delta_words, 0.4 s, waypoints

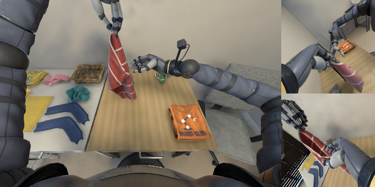R -24 275 366, -94 26 -21, -21 0 98, 33, tips 15 23 125, 21 71 125, 4 71 125, -13 72 122, -27 74 109. L -95 139 400, 17 98 -10, -98 18 7, 0, tips 16 -42 124, 22 -50 126, 5 -47 126, -12 -47 122, -28 -49 109. Base. Head 0 52. Camera 1407, 0 79 61, 100 0 0

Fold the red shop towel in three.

R left 33 up 7 near 5 tipaway 1 cw 5 tipright 2 close 1t500500500i500500500l500500500 L right 0 tipaway 0t505463478i497522489m500510494r500499500l500500500 B500500500 E499500
